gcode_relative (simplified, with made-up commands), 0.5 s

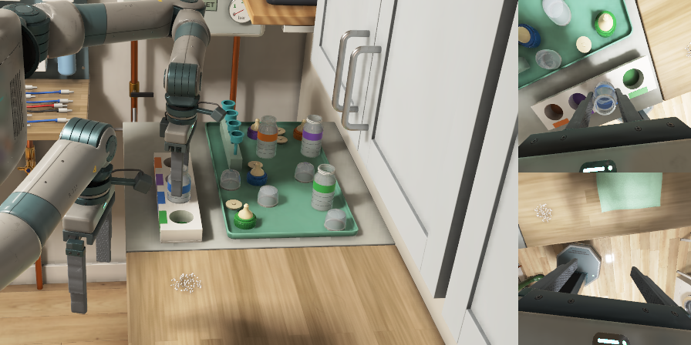R 375 -281 183, 0 0 -100, 0 -100 0, 128. L 422 232 71, 0 0 -100, 0 -100 0, 51. Base. Camera 715 -1343 1052, -6 86 -51, 99 12 8

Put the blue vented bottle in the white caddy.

T2 G91 G1 X0.2 Y-0.1 Z-0.4 A0.0 B0.0 C0.0 S64.9
